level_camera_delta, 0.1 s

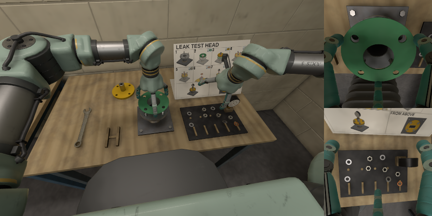R 251 395 415, 4 88 48, 93 14 -33, 142, tips 0 -82 147, 71 41 147, -71 41 147. L -40 426 376, 0 100 0, 78 0 62, 134, tips 0 76 147, 64 -37 147, -65 -37 148. Base. Head -8 52. Camera 1392, 0 79 62, 100 0 0

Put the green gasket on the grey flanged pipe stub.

R500500500500500500500t500500500i500500500 L498503500500501500485t500489502i485508503m514510504 B500500500
